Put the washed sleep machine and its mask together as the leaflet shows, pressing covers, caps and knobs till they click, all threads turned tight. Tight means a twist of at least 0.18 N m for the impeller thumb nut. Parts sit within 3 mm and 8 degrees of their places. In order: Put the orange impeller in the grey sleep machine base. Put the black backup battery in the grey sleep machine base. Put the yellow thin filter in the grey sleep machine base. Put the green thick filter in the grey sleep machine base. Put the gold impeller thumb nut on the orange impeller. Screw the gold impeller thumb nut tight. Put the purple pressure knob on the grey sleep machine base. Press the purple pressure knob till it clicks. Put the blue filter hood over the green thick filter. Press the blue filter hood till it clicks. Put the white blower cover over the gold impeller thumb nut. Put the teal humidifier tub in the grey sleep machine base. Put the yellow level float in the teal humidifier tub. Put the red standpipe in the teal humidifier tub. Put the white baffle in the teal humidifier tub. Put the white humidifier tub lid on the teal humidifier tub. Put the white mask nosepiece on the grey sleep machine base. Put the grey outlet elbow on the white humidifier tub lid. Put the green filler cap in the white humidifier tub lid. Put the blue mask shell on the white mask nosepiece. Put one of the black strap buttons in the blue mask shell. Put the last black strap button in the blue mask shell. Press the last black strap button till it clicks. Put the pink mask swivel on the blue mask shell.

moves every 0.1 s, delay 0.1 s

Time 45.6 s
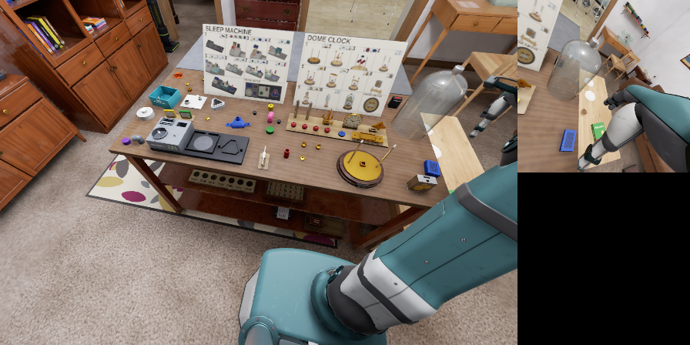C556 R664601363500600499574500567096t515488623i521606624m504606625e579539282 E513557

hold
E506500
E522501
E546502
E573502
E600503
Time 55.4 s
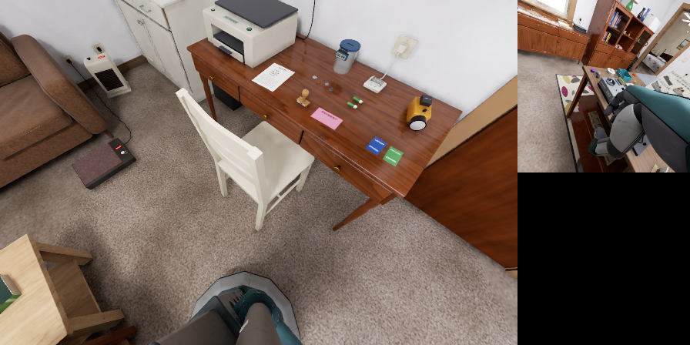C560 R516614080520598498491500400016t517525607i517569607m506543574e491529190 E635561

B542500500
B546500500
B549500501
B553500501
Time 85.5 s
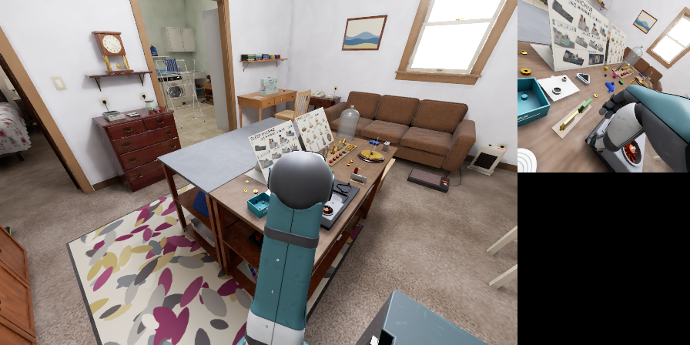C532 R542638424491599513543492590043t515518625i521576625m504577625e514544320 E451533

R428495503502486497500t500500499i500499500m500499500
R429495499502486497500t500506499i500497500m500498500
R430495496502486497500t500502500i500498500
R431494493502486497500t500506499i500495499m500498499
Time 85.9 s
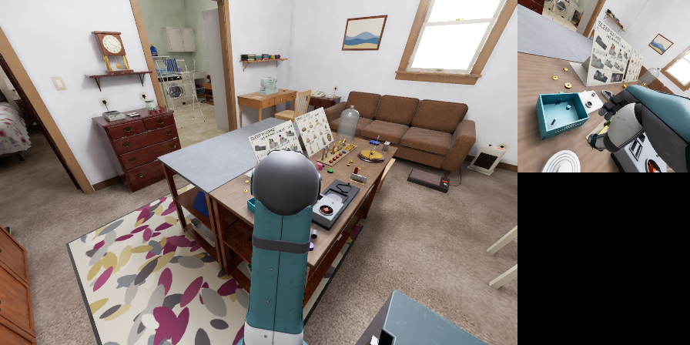C532 R517635423492599515523488597038t515521624i521573625m504575625e507542316 E451533

R432495490502486498500t500499500i500501500m500499500
R433495487502487498500
R434495485502486498500t500497501
R436495482502486498500
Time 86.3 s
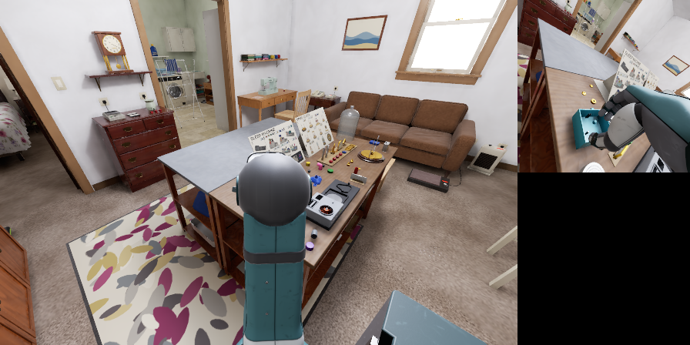C532 R493632418493598516502484599037t515521624i521572625m504574625e502540310 E451533

R438494480502486498500
R440494477503486498500
R442495475503486498500
R447495474503487498500
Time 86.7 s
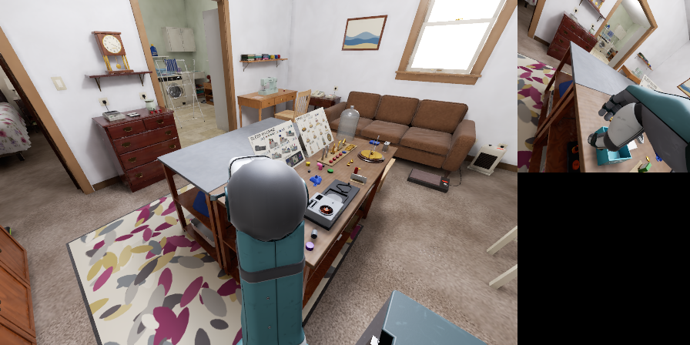C532 R472629410493598519480480596038t515520625i521573625m504574625e500539303 E451533

R453496475502489499500
R463497480501492500500
R473499486501495500500
R483500493500497500500
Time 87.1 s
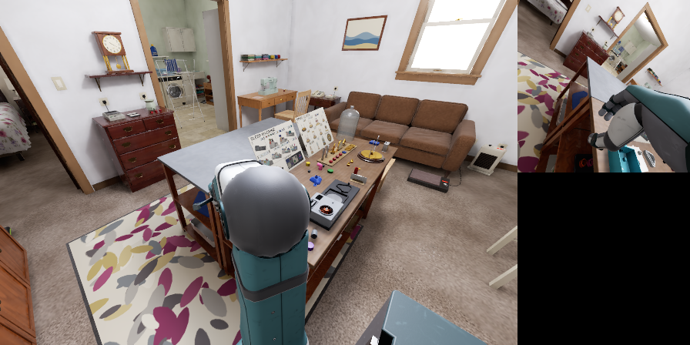C532 R458627401491597521466477591038t515520625i521573625m504574625e499538298 E451533

hold
hold
R493502498500500500500
hold
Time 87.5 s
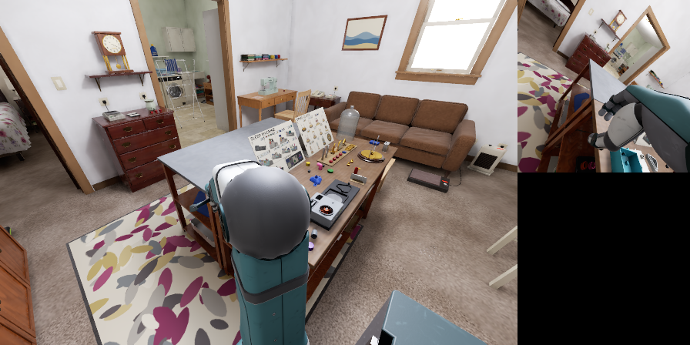C532 R456627400491597521465477591038t515520625i521573625m504574625e499538297 E451533

B501500501
B507500511
B519500529
R492502500 B531501546
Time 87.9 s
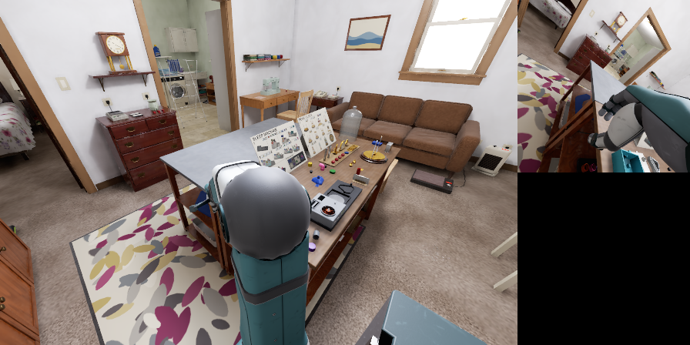C532 R455627400491597521465477591038t515520625i521573625m504574625e500538297 E451533

B537502555
B536502555
B530501544
B519501527
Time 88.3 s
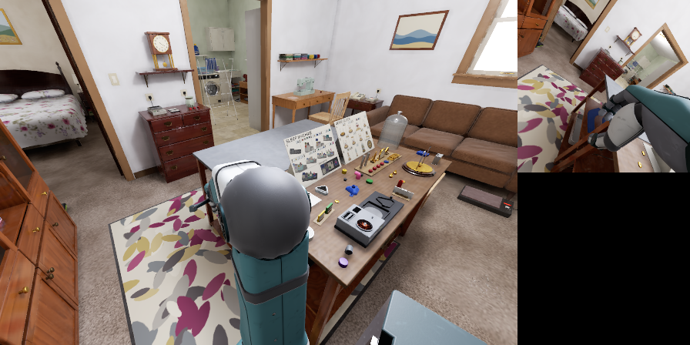C532 R456627400491597521464477591038t515520625i521573625m504574625e501538296 E451533

B509500512
R496501498 B504500500
B505500497
R493502500 B509500497
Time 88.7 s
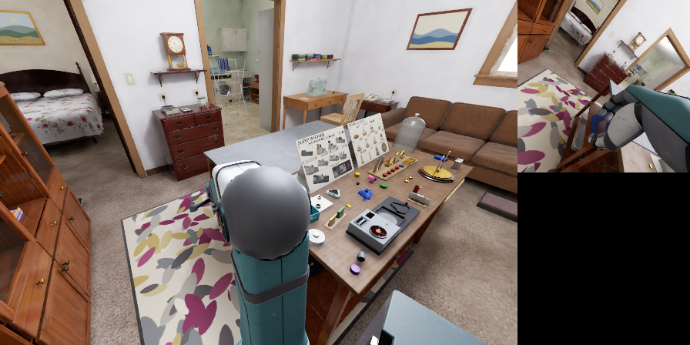C532 R456627400491597521465477591038t515520625i521573625m504574625e499538297 E451533

B513500497
B517500497
B521500497
B525500497
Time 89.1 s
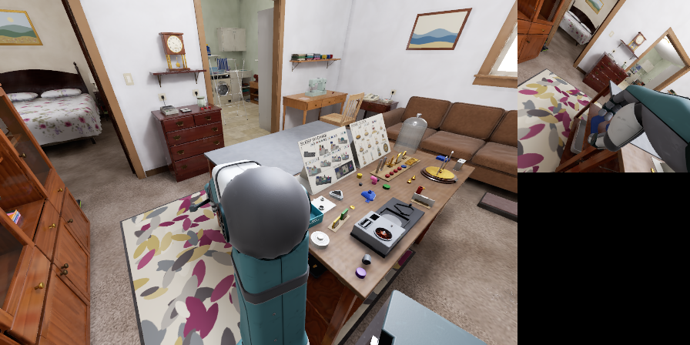C532 R456627400491597521464477591038t515520625i521573625m504574625e500538297 E451533

B528500497
B532500497
B535500496
B538500496
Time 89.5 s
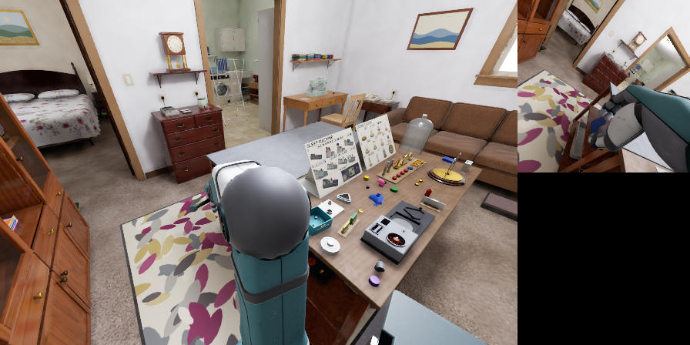C532 R456627400491597521464477591038t515520625i521573625m504574625e501538296 E451533

B543500494
B546500494
B548500495
B550500495
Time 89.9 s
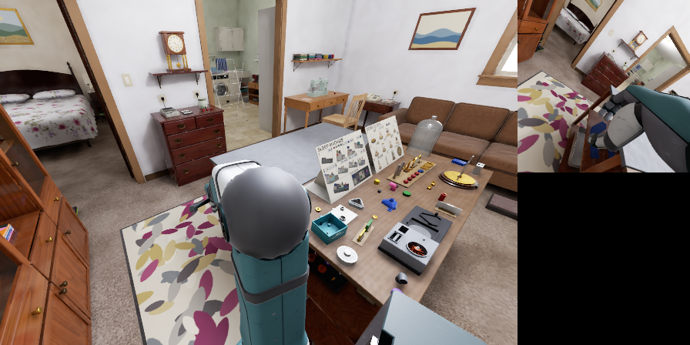C532 R456627400491597521464477591038t515520625i521573625m504574625e501538295 E451533

B553500495
B555500495
B560500496
B561500495
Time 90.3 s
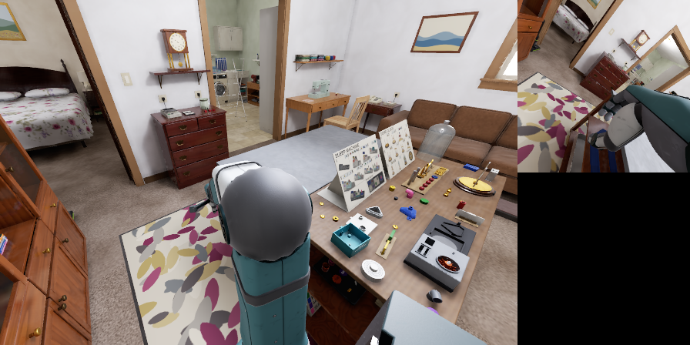C532 R458628399492597521464478591038t515520625i521573625m504574625e508538294 E451533

B563500493
B565500493
B566500493
B568499492
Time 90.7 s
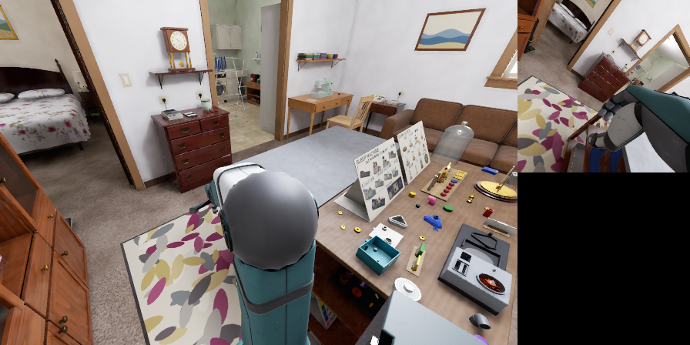C532 R458627397491597521465477591038t515520625i521573625m504574625e507538290 E451533

B570499492
B571500494
B573500495
B574499492
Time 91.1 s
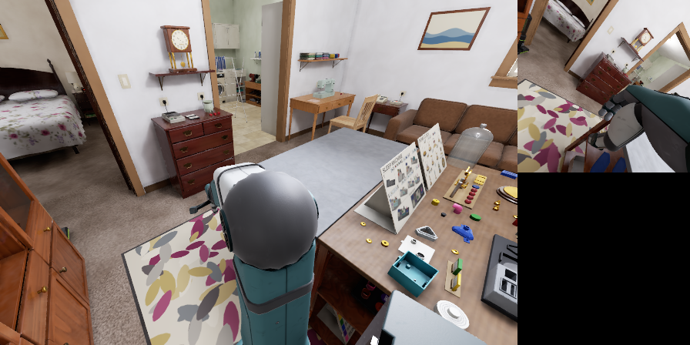C532 R458628397491597521465477591038t515520625i521573625m504574625e507538289 E451533

B575499492
B576500494
B576500494
B576499492
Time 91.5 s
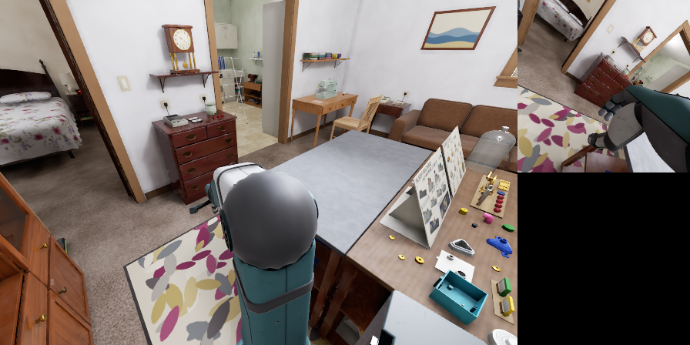C532 R458628397491597521465477591038t515520625i521573625m504574625e507538289 E451533

B577499492
B577499493
B577499493
B576500494
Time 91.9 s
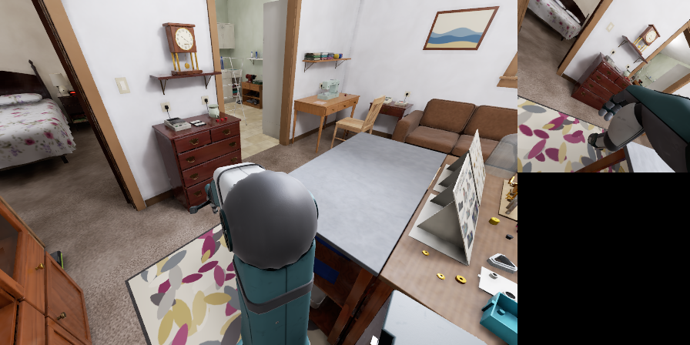C532 R458628397491597521465477591038t515520625i521573625m504574625e507538288 E451533

B576500494
B575499492
B574499492
B574500494
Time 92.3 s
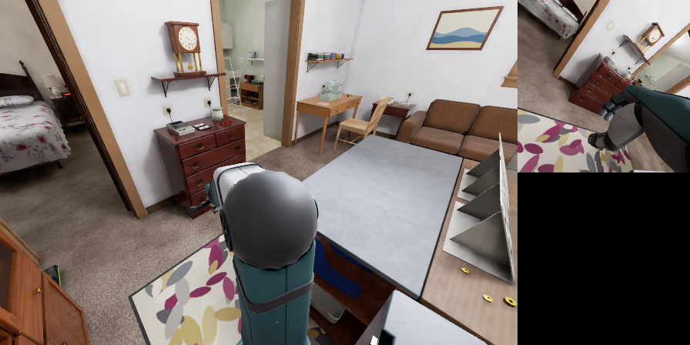C532 R458628397491597521465477591038t515520625i521573625m504574625e507538289 E451533

B572500494
B571499492
B569499493
B567500495
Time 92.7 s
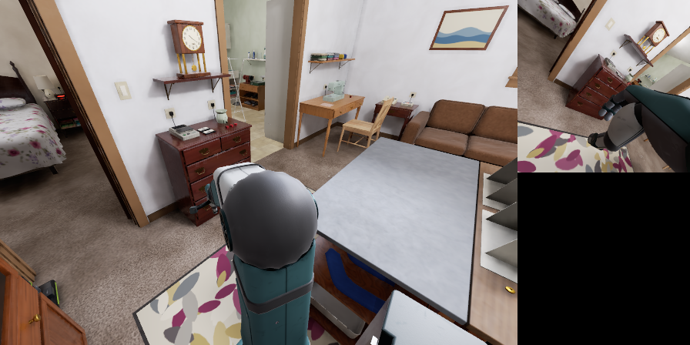C532 R458628397491597521465477591038t515520625i521573625m504574625e507538289 E451533

B565500495
B563500493
B562500493
B559500494
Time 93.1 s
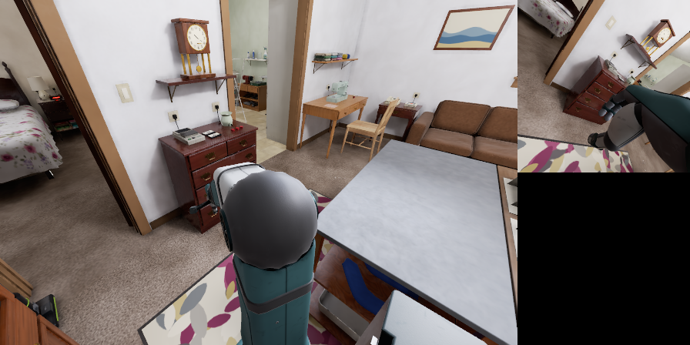C532 R458628397491597521465477591038t515520625i521573625m504574625e506538289 E451533

B557500494
B554500495
B551500495
B548500495
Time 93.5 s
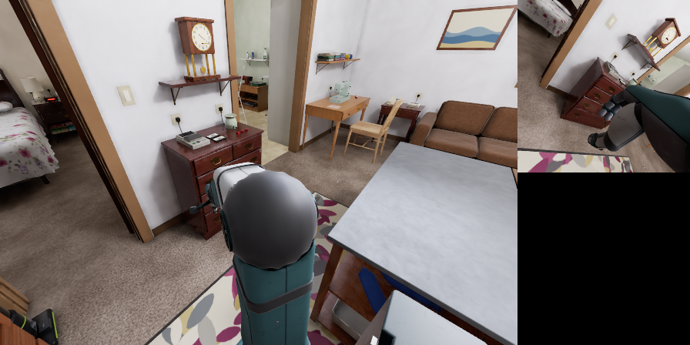C532 R458628397491597521465477591038t515520625i521573625m504574625e506538289 E451533

B546499495
B543499495
B539500497
B536500499
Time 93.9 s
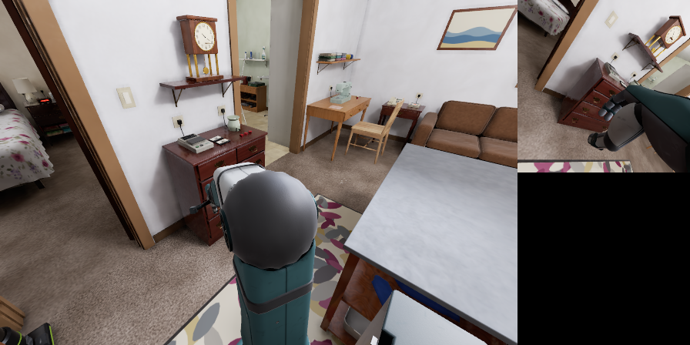C532 R458628397491597521465477591038t515520625i521573625m504574625e506538290 E451533

B533500497
B529500497
B526500497
B522500498
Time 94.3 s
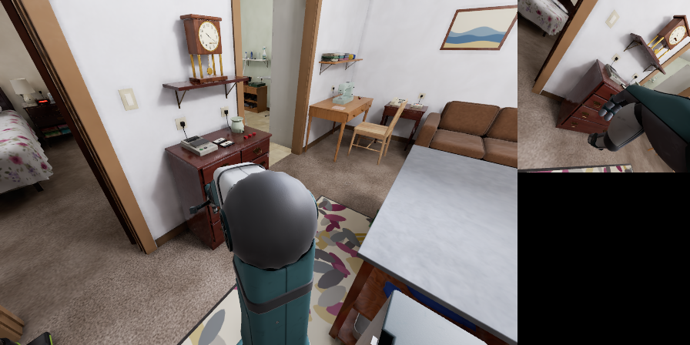C532 R458628397491597521465477591038t515520625i521573625m504574625e505538290 E451533

B519500498
B515500498
B512500499
B508500500
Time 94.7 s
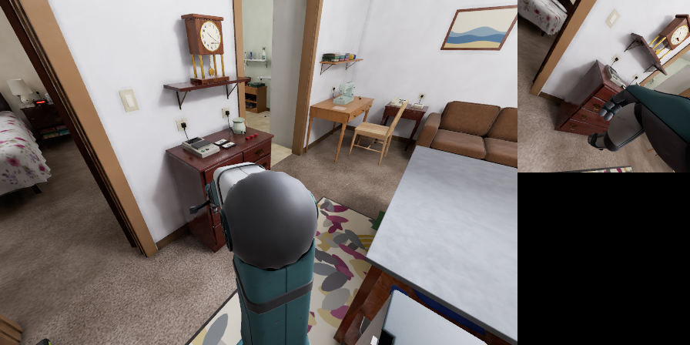C532 R458628397491597521465477591038t515520625i521573625m504574625e504538291 E451533

hold
B502500498
B506500493
B512500486
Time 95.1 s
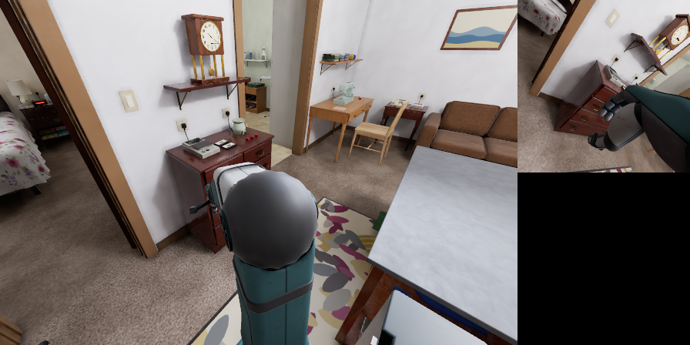C532 R458627397491597521465477591038t515520625i521573625m504574625e504538291 E451533

B518499477
B525499469
R501501501 B531499463
B536498457
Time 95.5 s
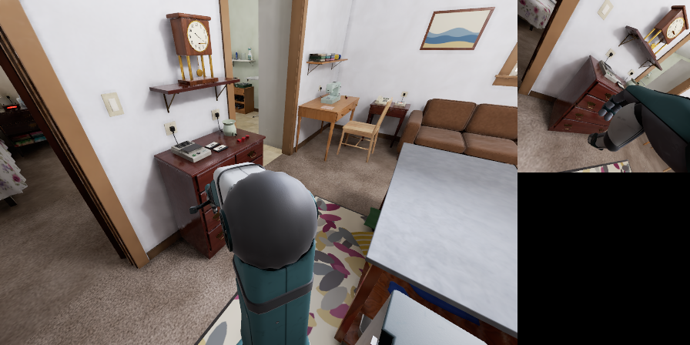C532 R458628397491597521465477591038t515520625i521573625m504574625e505538290 E451533

R501501501500500500500 B541498449
B547497444
B552497438
B555496433
